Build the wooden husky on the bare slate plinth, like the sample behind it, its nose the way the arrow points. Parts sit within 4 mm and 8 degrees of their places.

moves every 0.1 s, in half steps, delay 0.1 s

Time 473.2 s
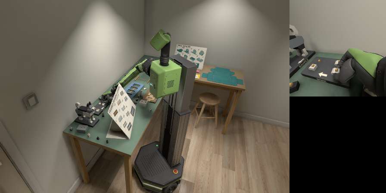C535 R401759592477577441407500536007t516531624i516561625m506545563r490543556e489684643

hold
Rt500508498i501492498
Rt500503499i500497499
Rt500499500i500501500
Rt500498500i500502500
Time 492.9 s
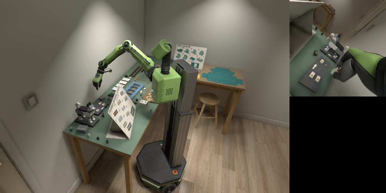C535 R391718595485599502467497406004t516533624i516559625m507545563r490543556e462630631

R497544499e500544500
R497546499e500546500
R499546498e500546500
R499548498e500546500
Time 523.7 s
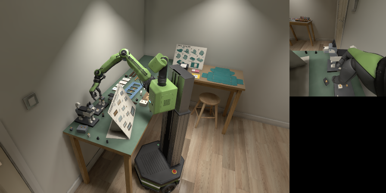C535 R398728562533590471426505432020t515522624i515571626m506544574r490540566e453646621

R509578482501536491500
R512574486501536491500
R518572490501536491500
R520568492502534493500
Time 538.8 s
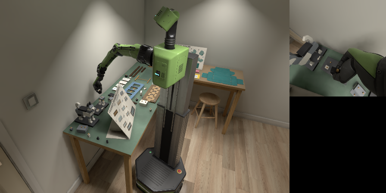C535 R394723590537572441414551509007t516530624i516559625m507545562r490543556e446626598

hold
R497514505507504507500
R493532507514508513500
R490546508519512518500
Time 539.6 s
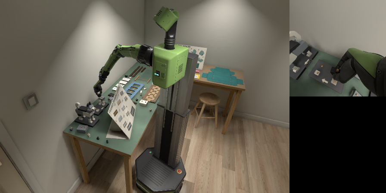C535 R392735594518586452409533526007t516530624i516559625m507545562r490543556e450630600

R501520506516510509500
hold
hold
R500500500
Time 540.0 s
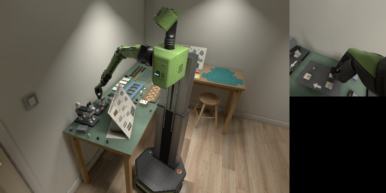C535 R391740596507592462409522536006t516530624i516559625m507545562r490543556e452632601

hold
R500498500
R500490500e500490500
R500478500e500480500
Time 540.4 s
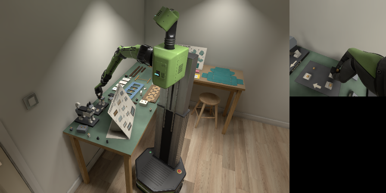C535 R391740596507592462409522535006t516530624i516559625m507545562r490543556e452632601

R500472498e500474500
R502480498e500480500
hold
R500500500
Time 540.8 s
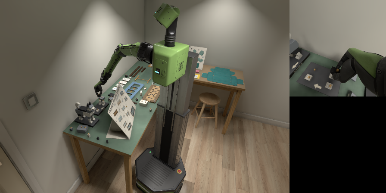C535 R391736596507592462409522535006t516530624i516559625m507545562r490543556e452628601

hold
hold
hold
R499502494499494504500
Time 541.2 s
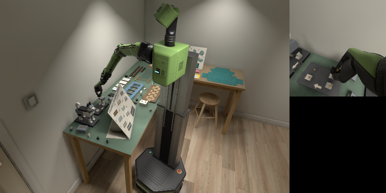C535 R391736596507592462409522535006t516530624i516559625m507545562r490543556e452628601

R496508489496490507500
R499522494498496510500
R502534498500502512500
R504526499500504508500
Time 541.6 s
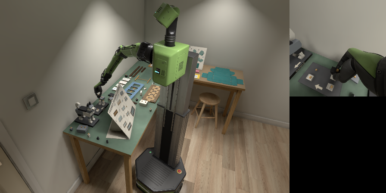C535 R390739595504592461407517532006t516530624i516559625m507545562r490543556e457635601

R502510498
hold
hold
hold
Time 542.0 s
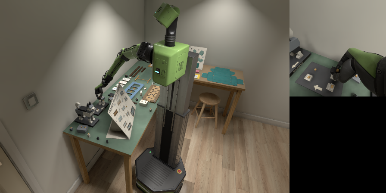C535 R391742594501592461407515533006t516530624i516559625m507545562r490543556e458637601

hold
hold
hold
R500502500498498502500
R502508500495498503500
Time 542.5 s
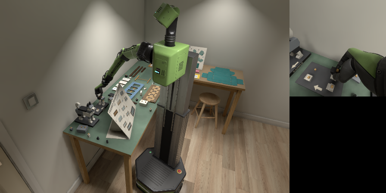C535 R391742594501592461407515533006t516530624i516559625m507545562r490543556e458637601

R502508500
R502504500500500502500
R500504500
R500504498
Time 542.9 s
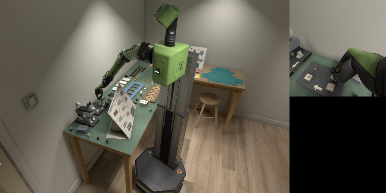C535 R391743595500591459406514532006t516530624i516559625m507545562r490543556e459640600

R500506498500500502500
R500506500
R500506500
R500502500
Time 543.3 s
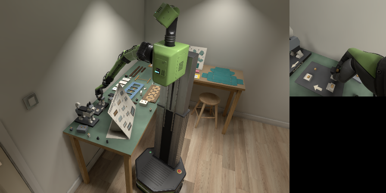C535 R391744595499591459406513532006t516530624i516559625m507545562r490543556e460642600

R500500500500502500500
hold
R500500498500500500500
hold
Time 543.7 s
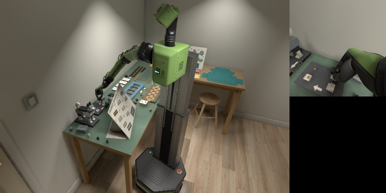C535 R391744595498591459406513533006t516530624i516559625m507545562r490543556e460642600

R500502500
R502504500500500502500
R502506500
R500506500
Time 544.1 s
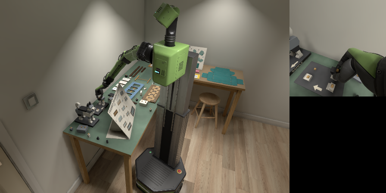C535 R391745595498591459406513533006t516530624i516559625m507545562r490543556e461643600

hold
hold
hold
Rt501505499i501495499
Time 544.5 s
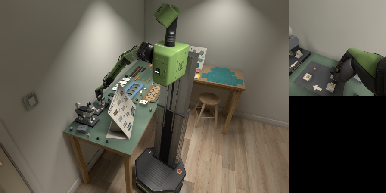C535 R391746595497591459406512533006t516530624i516559625m507545562r490543556e461644599

Rt499500500i500499500
Rt500498500i500501500
Rt500497500i500502500
Rt500497500i499504500
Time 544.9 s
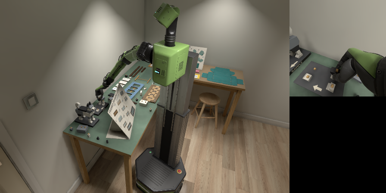C535 R391746595497591459406512533010t516528624i516560625m507545562r490543556e461644599

Rt500495500i499508500m500500502r500499502
Rt500497500m500497504r500498506
Ri500505500m500499506r500497507
Rm499499508r500498506
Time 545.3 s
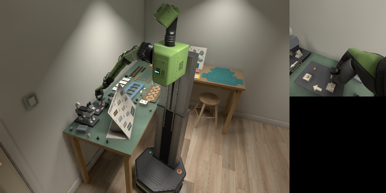C535 R391746595497591459406512533016t516524624i515568625m507543565r490542559e461644599

Ri500501500r500499505
R500496502m500500505
R499490506500498498500
R500480510499496496500m500500502
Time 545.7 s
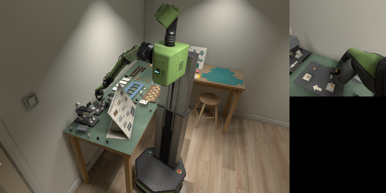C535 R391745595498591459406512533017t515524624i515569626m506543572r490540565e461644599

R501472515499496494500
R501468515500494492500
R501466516498492491500
R500474512497492493500
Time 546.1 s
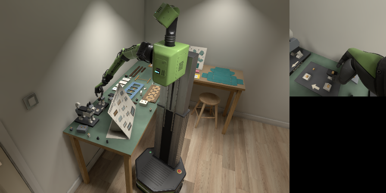C535 R391739598504591459406517529017t515524624i515569626m506543574r490540566e458637601

R501486506
hold
hold
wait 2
R503490495493496496500t500498500i500502500
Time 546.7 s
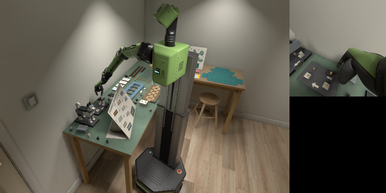C535 R391737599507590458405520526017t515524624i515569626m506543574r490540566e456634601

R504480489487492493500
R504482493491492496500
R501492496
R500498498500500500500
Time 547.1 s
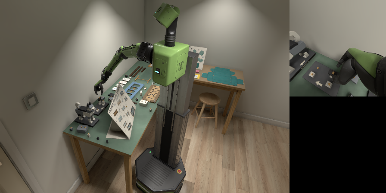C535 R392734598512587453405524520020t515522624i515571626m506543574r490540566e455633601

hold
hold
R502486498495496495500
R505472495490492490500
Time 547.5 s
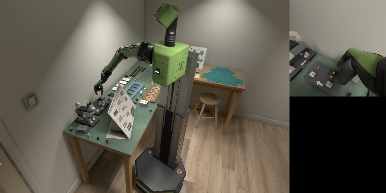C535 R392734597512587453405524520020t515522624i515571626m506543574r490540566e455632601

R508460491487488485500
R511452488485486481500
R515446487484486478500
R515448487484486476500
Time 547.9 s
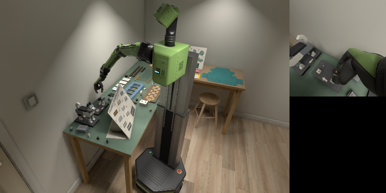C535 R394725595527580446408537509020t515522624i515571626m506543574r490540566e450626600

R514458491487490481500
R509472494492494488500
R505486495497496493500
R503494496
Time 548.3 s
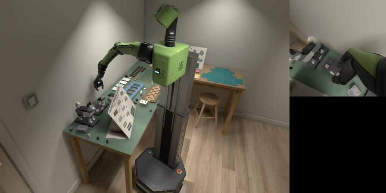C535 R397717594539572443412548501020t515522624i515571626m506543574r490540566e447623599

hold
hold
hold
B496500502
